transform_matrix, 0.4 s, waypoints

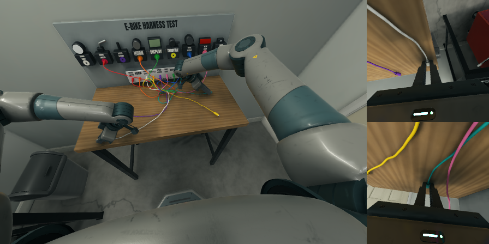R 739 -291 17, 2 -71 -71, 100 3 0, 13. L 485 340 17, 8 70 -71, -99 12 0, 13. Base. Camera 129 -12 555, 58 -10 -81, -17 -99 0
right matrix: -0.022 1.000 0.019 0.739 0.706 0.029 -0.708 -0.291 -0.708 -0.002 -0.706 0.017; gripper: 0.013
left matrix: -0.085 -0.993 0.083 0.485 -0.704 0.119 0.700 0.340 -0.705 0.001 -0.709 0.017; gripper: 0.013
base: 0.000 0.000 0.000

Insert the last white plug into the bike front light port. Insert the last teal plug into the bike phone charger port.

right matrix: -0.048 0.998 0.043 0.739 0.704 0.064 -0.708 -0.291 -0.709 -0.004 -0.705 0.029; gripper: 0.000
left matrix: -0.083 -0.993 0.086 0.485 -0.704 0.119 0.700 0.340 -0.705 -0.002 -0.709 0.033; gripper: 0.000
base: 0.001 0.000 0.001
